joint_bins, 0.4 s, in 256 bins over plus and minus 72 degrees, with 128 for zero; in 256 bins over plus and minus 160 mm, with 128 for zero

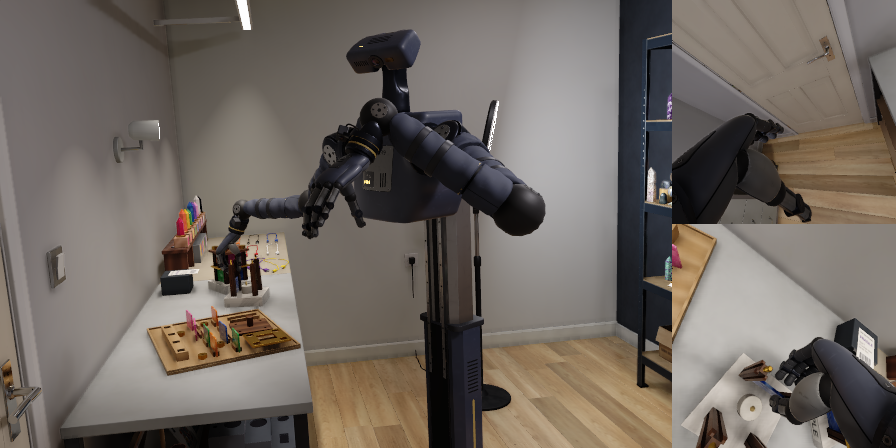R joints -16 53 53 48 55 -69 -34, 211 -793 123, -22 14 -97, 82 -51 -26, 20, tips 15 27 124, 21 62 125, 4 62 125, -13 68 122, -28 70 109. L joints 40 63 -13 129 64 -100 40, 457 319 436, 0 0 -100, -100 0 0, 96, tips 15 12 123, 21 -106 124, 4 -106 125, -13 -107 122, -28 -104 102. Torso joints 910. Base. Camera 1071 1307 625, -52 -84 -16, -84 54 -6

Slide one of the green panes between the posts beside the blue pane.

118 131 140 147 128 113 139 52 128 128 128 128 128 128 128 128 128 128 128 128 128 128 128 128 128 128 128 128 128 128 255 128 128 128 128 128 128 128 128 128 128 128 128 128 128 128 128 128 128 128
